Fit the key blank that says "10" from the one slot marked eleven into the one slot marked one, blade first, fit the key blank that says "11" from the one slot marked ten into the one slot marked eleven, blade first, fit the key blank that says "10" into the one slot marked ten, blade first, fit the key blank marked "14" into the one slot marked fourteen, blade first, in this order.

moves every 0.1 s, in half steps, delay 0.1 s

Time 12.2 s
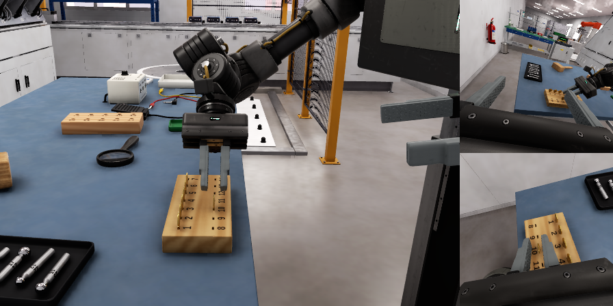C520 R501571407501567426400500499020e510546515 L547529353402517514513496599110e671544333

R500530500500502500500
R499526502
R500518500
R500510500
R500506500
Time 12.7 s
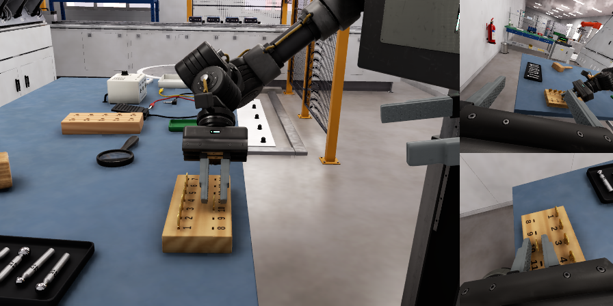C520 R501577407500567426400500499020e512548516 L547529353402517514513496599110e671544333

hold
hold
R500500500500500500480
hold
hold
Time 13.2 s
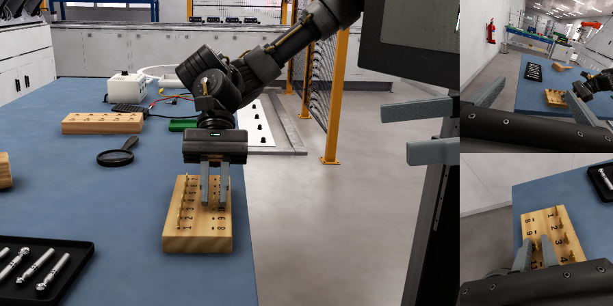C520 R501577407500567426400500499004e512549516 L547529353402517514513496599110e671544333

hold
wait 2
R500492500
R500484500e499498495
R500472500
R501464503
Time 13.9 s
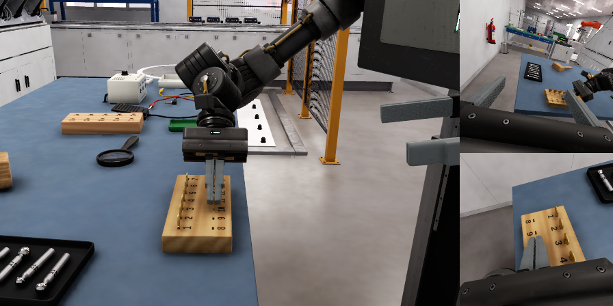C520 R501575407500567426400500500001e512548515 L547529353402517514513496599110e671544333

R500458512
R500464523
R500482535
R499500539
R501516529
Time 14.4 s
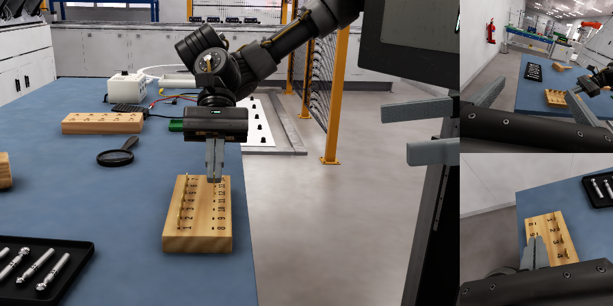C520 R501568412500567426400500500001e509545520 L547529353402517514513496599110e671544333

R502516513
R501516503
hold
hold
hold
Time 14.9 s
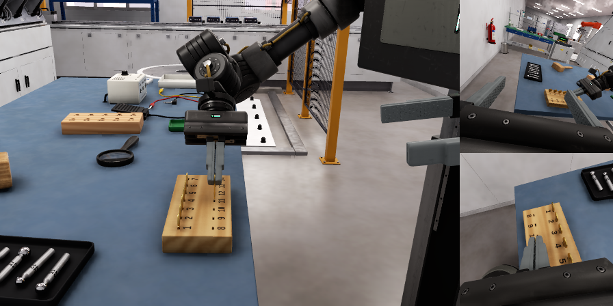C520 R501571415500567426400500499001e510547522 L547529353402517514513496599110e671544333

R499500502
R499502502
R500504500
R500506500
R500508500
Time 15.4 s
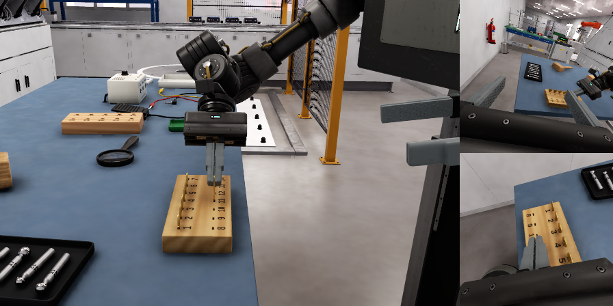C520 R500572415500567426400500499001e511547522 L547529353402517514513496599110e671544333

R502510501
R502512501
R500512500
R500512500
R500512500
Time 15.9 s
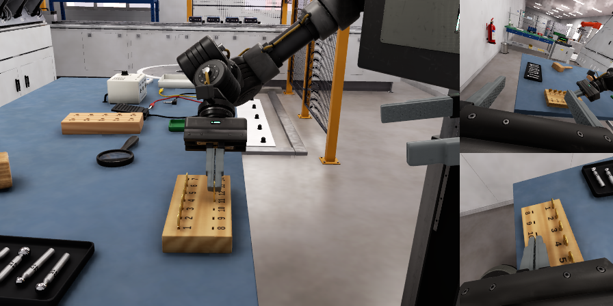C520 R500575415500567426400500499001e512548523 L547529353402517514513496599110e671544333

R502512501
R500512500
R500512500
hold
hold
